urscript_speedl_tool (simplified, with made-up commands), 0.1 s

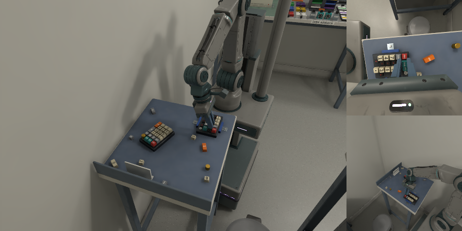R 127 650 680, 29 95 -11, -36 0 -93, 14. Base. Camera 1563, -3 66 75, 100 4 0

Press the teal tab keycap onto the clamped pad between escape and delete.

speedl(in_tool([0.000, 0.000, 0.000, 0.00, 0.00, 0.00]), a=5)
rq_move(255)
set_base([0.000, 0.000, 0.00])
